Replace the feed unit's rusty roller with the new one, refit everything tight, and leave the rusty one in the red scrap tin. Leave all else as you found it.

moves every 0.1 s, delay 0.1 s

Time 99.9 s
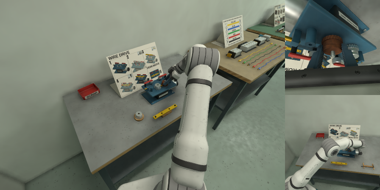C544 R537650438445583509483500401038e549560350

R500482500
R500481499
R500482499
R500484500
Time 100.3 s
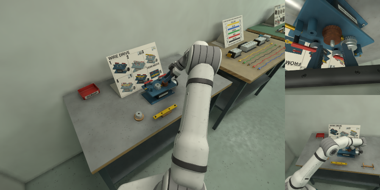C544 R537642438445583510483500401032e548557348

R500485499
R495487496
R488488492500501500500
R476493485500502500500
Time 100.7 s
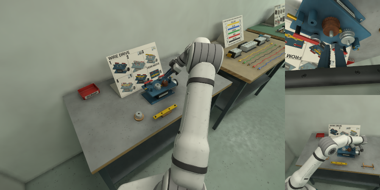C544 R534636436445583510482500402000e547553345

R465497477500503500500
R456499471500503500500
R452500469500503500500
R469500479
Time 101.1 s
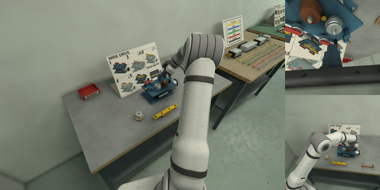C544 R517636425446583513478500403000e538542336

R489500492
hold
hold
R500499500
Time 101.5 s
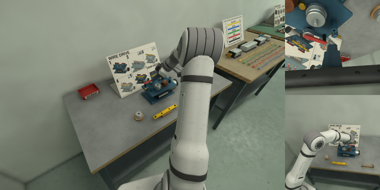C544 R514636423446583513477500403000e536540334

R502500501500500500540
R507501504500500500540
R513502508500499500540
R519503511500499500540
